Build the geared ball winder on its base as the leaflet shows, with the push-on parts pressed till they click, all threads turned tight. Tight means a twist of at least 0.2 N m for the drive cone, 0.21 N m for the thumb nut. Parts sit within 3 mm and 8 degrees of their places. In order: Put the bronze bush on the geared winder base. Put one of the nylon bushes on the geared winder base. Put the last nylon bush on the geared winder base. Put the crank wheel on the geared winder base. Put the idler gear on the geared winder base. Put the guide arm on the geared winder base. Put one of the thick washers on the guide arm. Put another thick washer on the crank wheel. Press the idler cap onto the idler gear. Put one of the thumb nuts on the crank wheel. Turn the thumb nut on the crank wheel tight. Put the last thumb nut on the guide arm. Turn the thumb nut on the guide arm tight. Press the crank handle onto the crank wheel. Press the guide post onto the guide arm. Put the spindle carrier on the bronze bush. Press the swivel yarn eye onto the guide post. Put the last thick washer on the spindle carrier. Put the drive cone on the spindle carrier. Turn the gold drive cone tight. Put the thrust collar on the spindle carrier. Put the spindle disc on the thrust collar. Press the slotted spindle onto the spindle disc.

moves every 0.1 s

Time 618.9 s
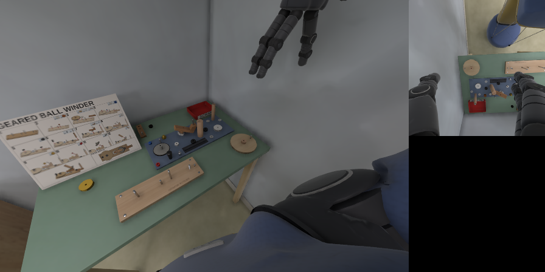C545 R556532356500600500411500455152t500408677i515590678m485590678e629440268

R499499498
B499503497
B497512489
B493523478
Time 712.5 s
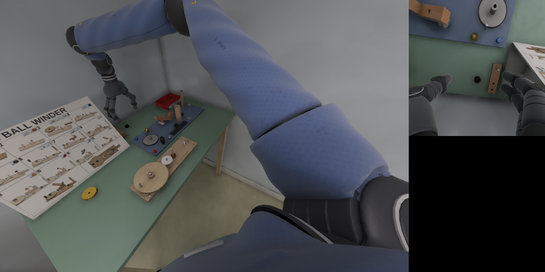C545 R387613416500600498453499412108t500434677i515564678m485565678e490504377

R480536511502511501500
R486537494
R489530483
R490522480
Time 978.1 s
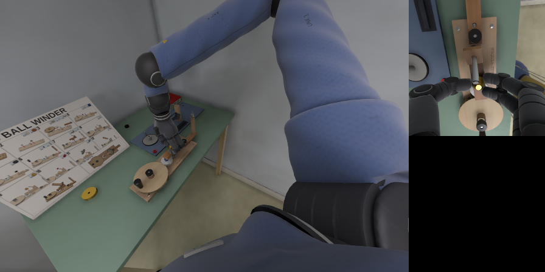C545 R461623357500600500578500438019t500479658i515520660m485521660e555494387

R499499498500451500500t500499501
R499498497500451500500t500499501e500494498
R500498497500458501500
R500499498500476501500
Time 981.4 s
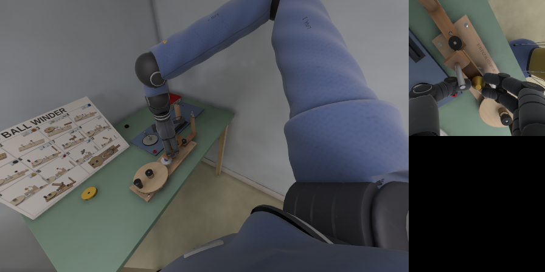C545 R461623357500600500547500412020t500478658i515520660m485520660e555495388

R499498498500452500500e501496499
R499498497500451501500e501494498
R499498497500451501500
R500499497500451501500e500496497
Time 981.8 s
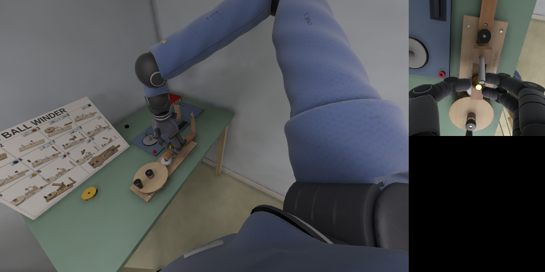C545 R460623357500600500590500456020t500478658i515521660m485521660e554493386

R500499498500451500500
R500499498500460500500
R499499498500479501500
hold
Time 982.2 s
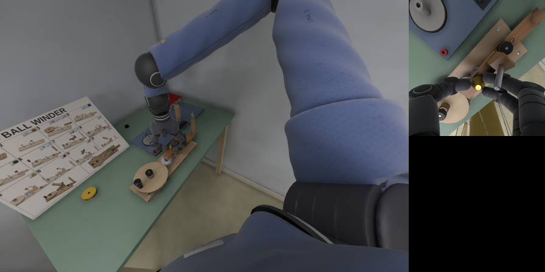C545 R461623356500600500598500518020t500478658i515521660m485521660e554491386

hold
R500498499t500504500i500497500m500497500
R500498499501502499500t500503500i500499500m500499500
R500499499501505499500t500507497i500495498m500495498
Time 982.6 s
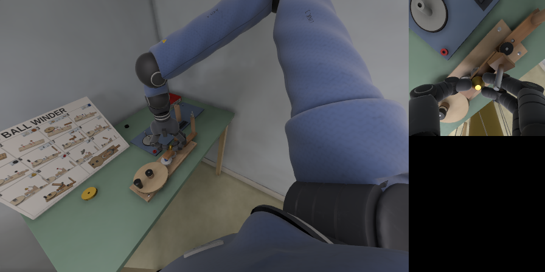C545 R461623356500600500599500517017t500480658i515519660m485519660e554491386

R499499499500511500500t500501500i500499500m500499500e502501501
R500499499500525500500t500506497i500495498m500495498
R500499500500540500500t500511494i500491496m500491496
R500499500500547500500t500513493i500489495m500489495e505508503
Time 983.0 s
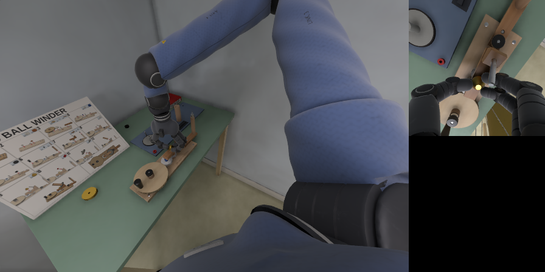C545 R461624357500600500600500491014t500481658i515518659m485518659e554493386

R500499500500549499500
R501498500500549499500t500511495i500492497m500492497e504507503
R501498500500549499500t500510495m500493497
R501498500500549500500t500508496i500493497m500494497e505507503
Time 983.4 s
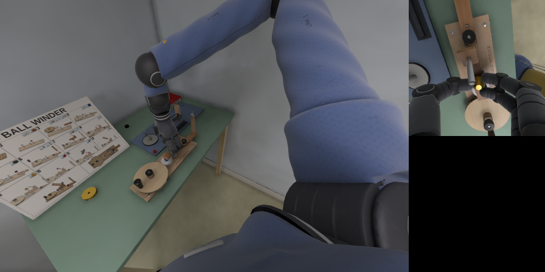C545 R461623357500600500562500421012t500482658i515517659m485516659e555495387

R501498499500549500500t500507497i500494498m500495498
R501498499500537500500t500506497i500495498m500496498
R500499499500517499500t500505497i500496498
R500499499t500505498m500497498
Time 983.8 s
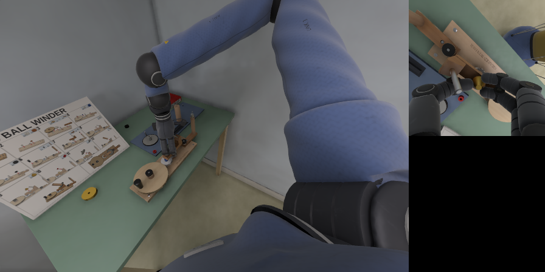C545 R461624357500600500515500401013t500482658i515517660m485517660e556497388

Rt500504498i500496498
hold
Rt500502499i500498499m500498499
R500499499500498500500t500499500i500499500m500499500
R500499498500496500500t500498500i500501500m500501500
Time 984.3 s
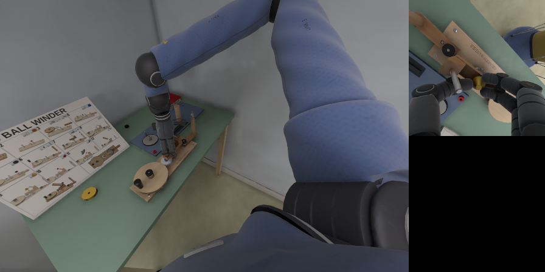C545 R461624357500600500516500401014t500481658i515518660m485517660e556497388

R500499498500493501500t500497500i500503500m500503500
R499499499500481501500e502498498
R499499499500465500500
R498499498500455500500m500501500
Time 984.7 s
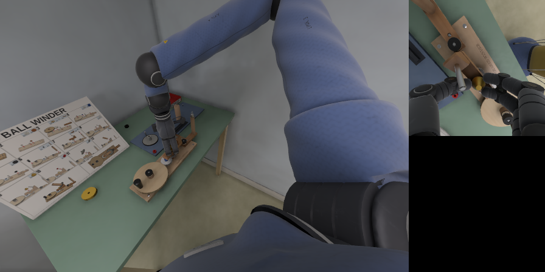C545 R461623357500600500543500410019t500479658i515521660m485520660e555495388

R498498498500451501500t500499500e500495498
R499498498500451501500
R500498497501451501500
R500499497501451501500e500495497
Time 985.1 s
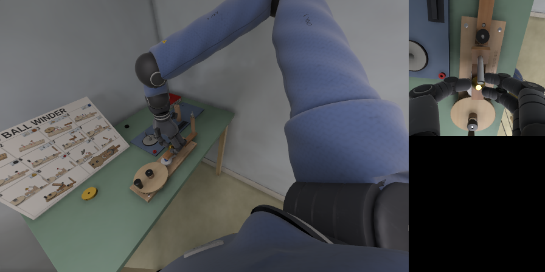C545 R461624357500600500592500461020t500478658i515521660m485521660e555493387

R500499498500451500500
R499499498500457500500m500501500
R499499498500475500500
hold
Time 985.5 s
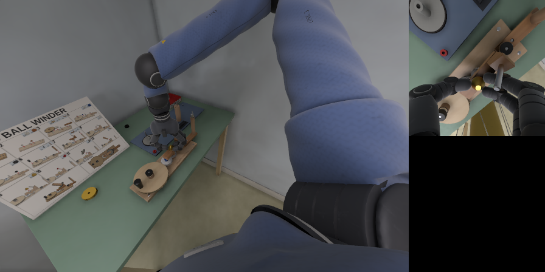C545 R461624356500600500598500518021t500478658i515521660m485521660e554491386

hold
Rt500501500i500499500m500499500
R499498498500502500500t500505500i500495500m500495500
R499498498500505500500e503500500
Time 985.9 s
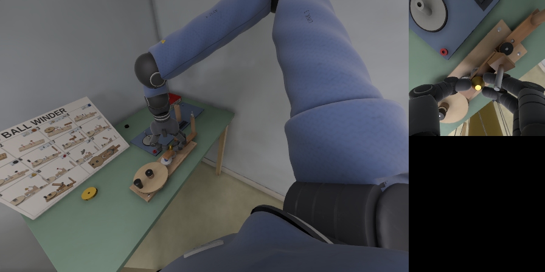C545 R460623356500600500598500517019t500479658i515520660m485520660e554491386

R500499499500510500500t500501500i500499500m500499500e503501500
R500499500500525500500t500504497i500496498m500497498
R500499500500541500500t500509494i500493495m500494495e504507503
R500500500500548499500t500511493i500492495m500492495
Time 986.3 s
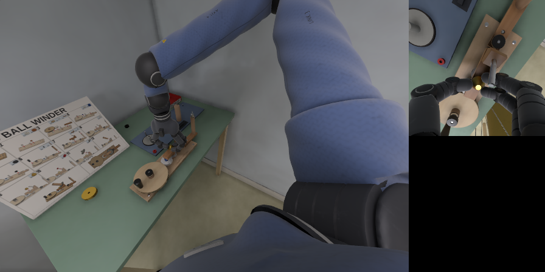C545 R461623357500600500598500482014t500481657i515517659m485518659e554492386

R500499500500549499500t500510495i500493496
R500498500500549499500t500511496i500492497m500491497e505508504
R501498499500549500500t500510496
R501498499500549499500m500492497e504506503
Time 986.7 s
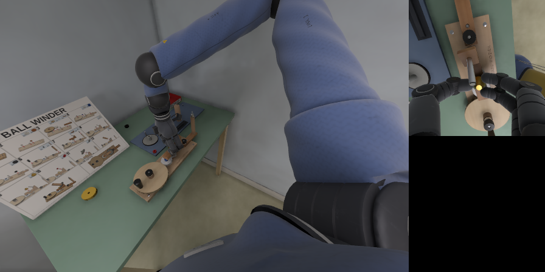C545 R461623357500600500569500427013t500482657i515517659m485518659e556495387

R501499499500549499500t500508496i500493496
R500499499500537499500t500507497i500494497m500494497
R500499499500517500500t500506497i500495497m500495497
R500499498500504500500t500505498i500495498
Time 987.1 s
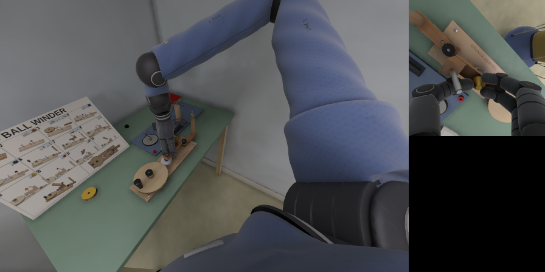C545 R461623357500600500515500401013t500482657i515517660m485518660e556497388

Ri500496498
Rt500504498m500496498
Rt500502499i500498499m500498499
R499499499500498500500t500500499i500500501m500501500
R499499499500496500500t500499500i500502500m500502500
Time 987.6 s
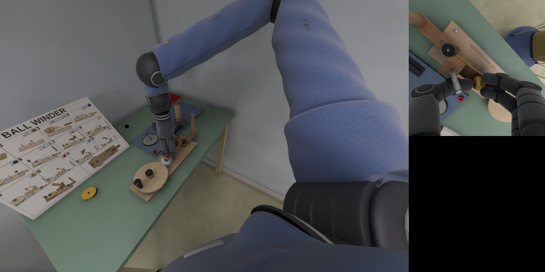C545 R461623357500600500515500401014t500481658i515517660m485518660e556497388

R499499499500493500500t500497500i500503500m500503500e500498499
R499499499500482500500
R499499498500465500500
R499499498500454500500e500496498
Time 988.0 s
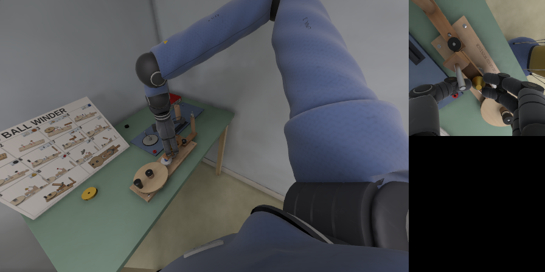C545 R461624357500600500535500407019t500479658i515520660m485521660e555496388

R499499498500452501500
R499498498501451501500i500501500e500495498
R499498497501451501500t500499501
R499499497500451500500e499494498
